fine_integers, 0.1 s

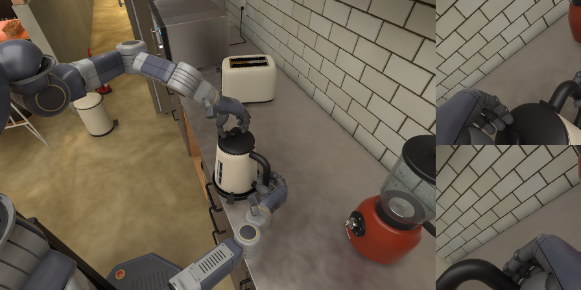R 613 -4 135, 18 96 -20, 98 -18 0, 13, tips 15 30 123, 21 57 125, 4 60 125, -12 62 121, -28 57 109. L 545 111 248, 4 0 -100, -100 -4 -4, 49, tips 15 -15 124, 21 -79 125, 4 -79 125, -12 -80 122, -28 -82 109. Camera 337 -421 769, 20 67 -71, 94 -33 -5
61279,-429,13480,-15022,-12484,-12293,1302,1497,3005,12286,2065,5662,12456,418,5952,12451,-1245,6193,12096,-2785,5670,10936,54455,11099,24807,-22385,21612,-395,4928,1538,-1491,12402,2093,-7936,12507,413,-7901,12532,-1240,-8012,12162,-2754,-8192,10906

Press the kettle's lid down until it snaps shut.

61291,-375,13497,-15020,-12401,-12271,13,2053,6840,10348,1955,3369,11327,465,4782,11900,-1193,5743,11947,-2788,5522,10900,54341,11362,23461,-22400,21609,-401,4941,1530,-1463,12404,2090,-7954,12508,410,-7896,12536,-1243,-7994,12160,-2746,-8189,10873
